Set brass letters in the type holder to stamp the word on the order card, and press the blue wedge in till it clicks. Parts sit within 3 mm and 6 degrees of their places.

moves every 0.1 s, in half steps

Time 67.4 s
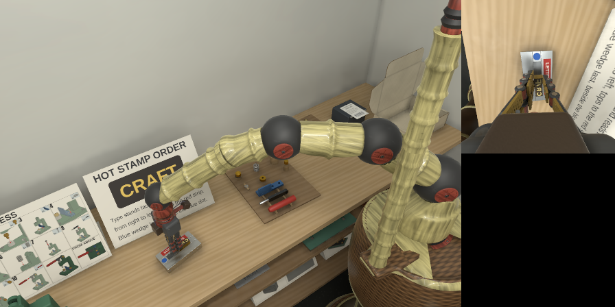C541 R428759428495600506433492574019e524637418

R502512499
R502512499
R503510501497500497500
R503508501493500494500
R503504503494500496500
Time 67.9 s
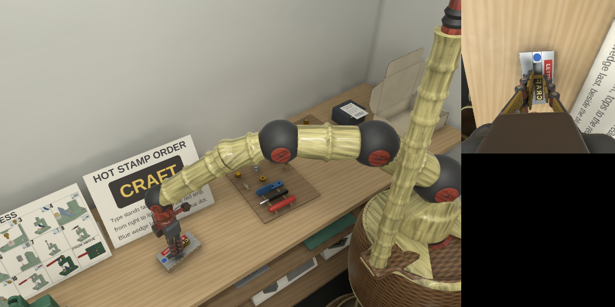C541 R428763428497600504433495574019e522641419

R506504504497500499500
R506498504497500499500
R503494503497500497500
R503496503497500497500
hold
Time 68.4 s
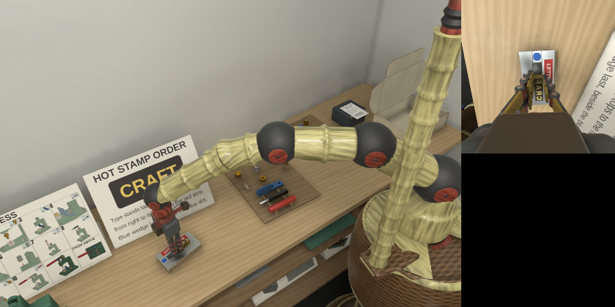C541 R428764429500600500433500574019e521643421

hold
R505496502500500500512
hold
hold
hold
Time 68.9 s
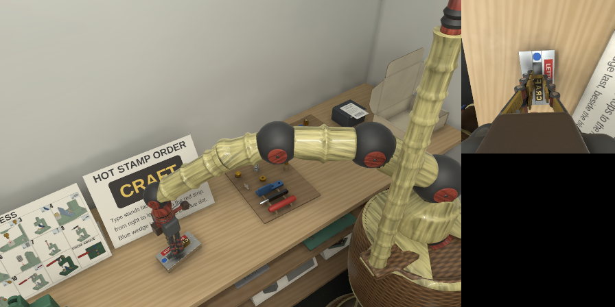C541 R428764429500600499433500574022e521643421

R504496500
hold
R506492500
R506476500
R506452500
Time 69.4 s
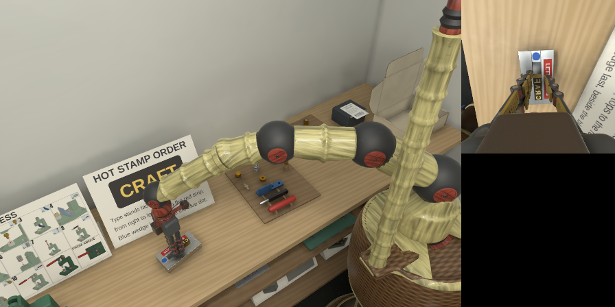C541 R428763430500600499433500574030e521642421

R509416505
R512390512
R521378530
R536386545
R551408570
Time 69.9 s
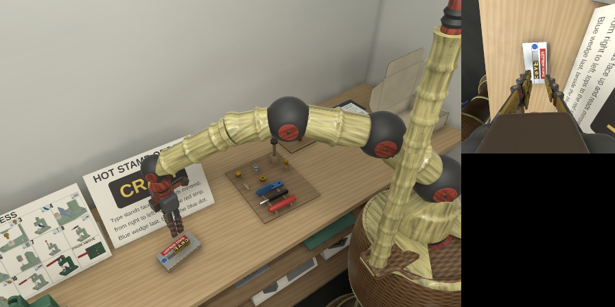C541 R432738435499600500433500574031e529625424

R563432589
R570462601
R574480605
R577494607
R575494607
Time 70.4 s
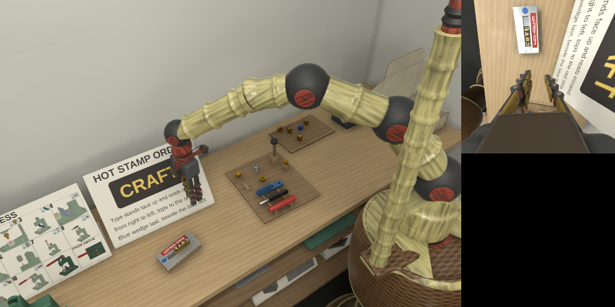C541 R449728461499600499433500574031e541612436

R575496607
R575496607
R576496605
R576496605502504499500
R575498607502514499500
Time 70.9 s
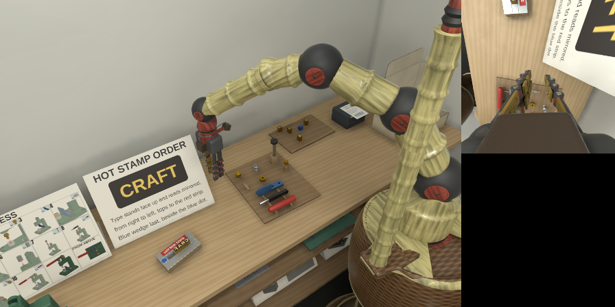C541 R468729489499600499434500575031e551607449

R575496607502526499500
R574496605501540497500
R574494605502550499500
R574496605502554499500
R575496607502554499500
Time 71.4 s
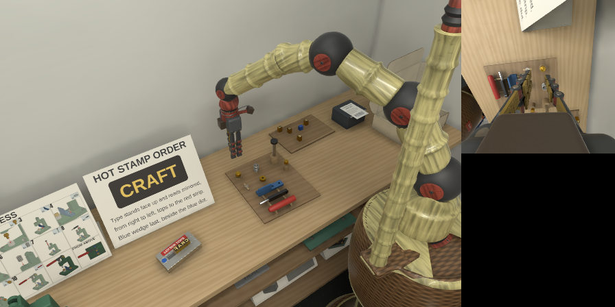C541 R486728517499600499464500593031e560607462

R575496607502554499500
R575496607502554499500
R574496605502552499500
R574496605502552499500
R574496605502554499500
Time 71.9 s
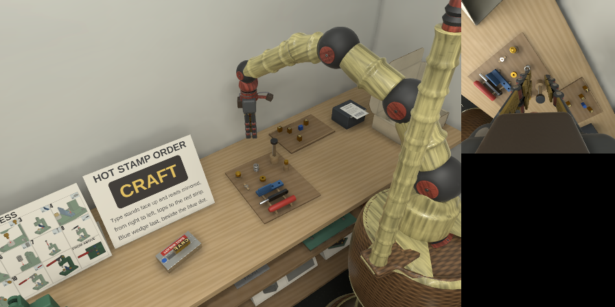C541 R505728546500600499511501599031e568610476

R574496605502554499500
R574496605502554499500
R574498605502552499500
R574502605502552499500
R574510604502554499500
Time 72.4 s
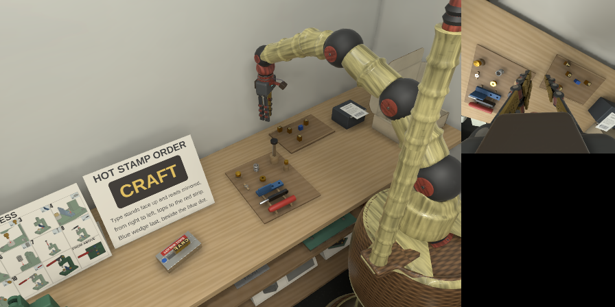C541 R524729574500600499556501583031e576619491

R569530599502554499500
R564554590503552501500
R550586568502546499500
R535602546502538499500
R519598520502524499500
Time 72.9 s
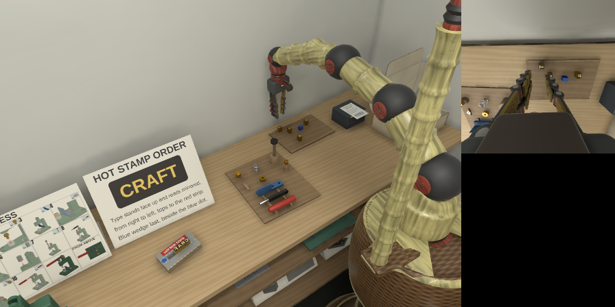C541 R537746595500600498586500551031e580640506

R509576507504510500500
R502542499
R502520495503500501500
hold
hold
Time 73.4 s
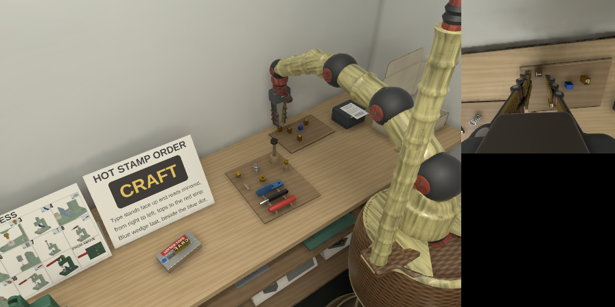C541 R539757596500600500588500547031e580646508

hold
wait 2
R501496497
R500496496
hold
hold
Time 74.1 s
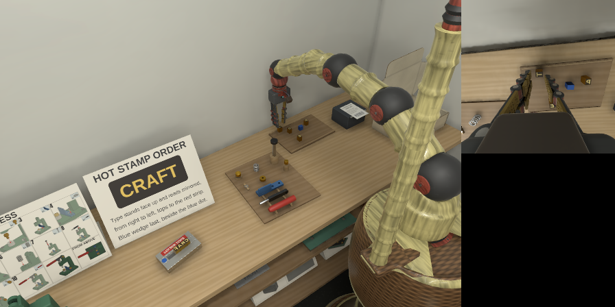C541 R538758596500600500588500547031e580646508

hold
R506510498
R506524498
R506532498
R502526499
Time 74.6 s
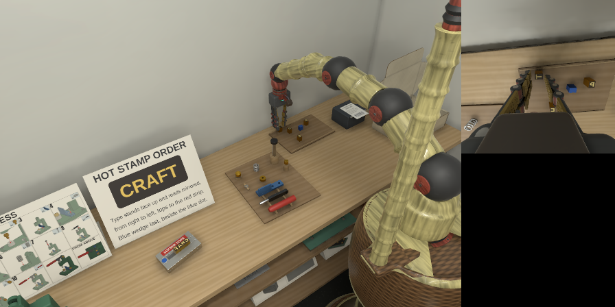C541 R538763596500600500588500547031e580649508

R504520498
R503514497
hold
hold
hold
R504496498500500500469
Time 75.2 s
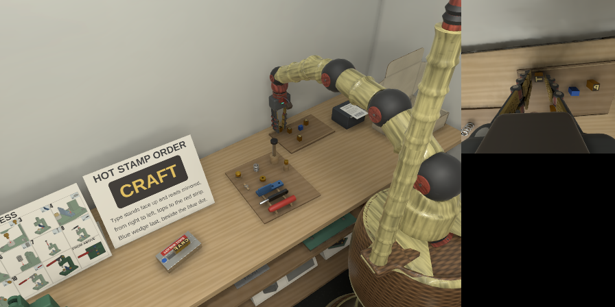C541 R538766596500600500588500547031e579651509

hold
hold
hold
hold
hold
hold
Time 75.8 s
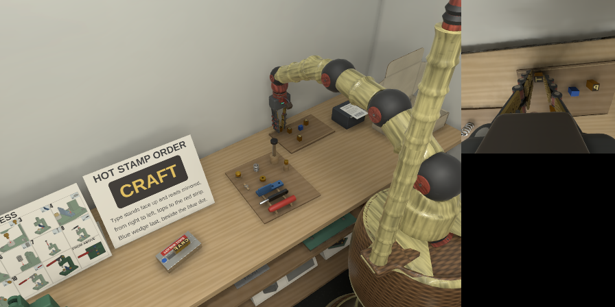C541 R539766596500600500588500547022e579652509

hold
hold
hold
hold
hold
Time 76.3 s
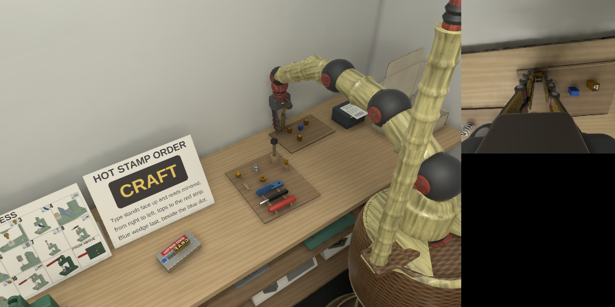C541 R539766596500600500588500547019e579652509

R503494497
R503484497
R503468497
R502446499
R502436499
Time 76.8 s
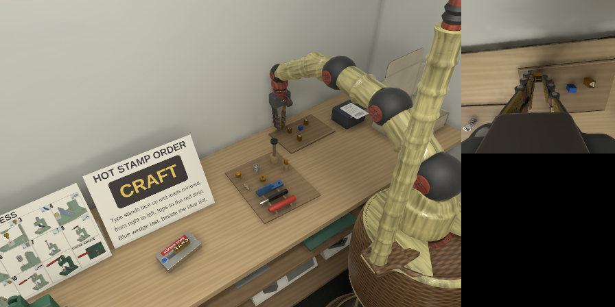C541 R539761596500600500588500547019e580648508

R502454499
R503480497
hold
hold
hold
